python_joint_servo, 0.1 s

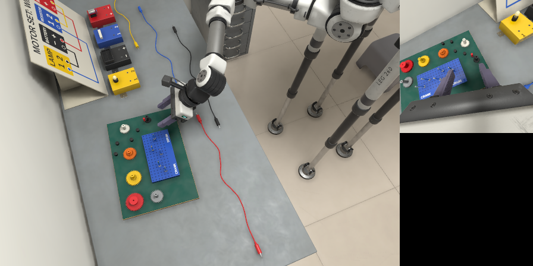R joints 58 89 -93 114 -136 81 84, 833 -68 900, 63 -28 -72, -40 -92 0, 58. Torso joints 607. Base. Camera 938 431 1756, -19 -40 -89, -89 46 -2
arm.servo_j([1.008, 1.552, -1.626, 1.987, -2.367, 1.416, 1.468])
arm.gripper.move(0.058)
torso.move(0.607)
base.move(0.000, 0.000, 0.000)

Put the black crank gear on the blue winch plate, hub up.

arm.servo_j([0.983, 1.524, -1.659, 1.879, -2.411, 1.405, 1.490])
arm.gripper.move(0.036)
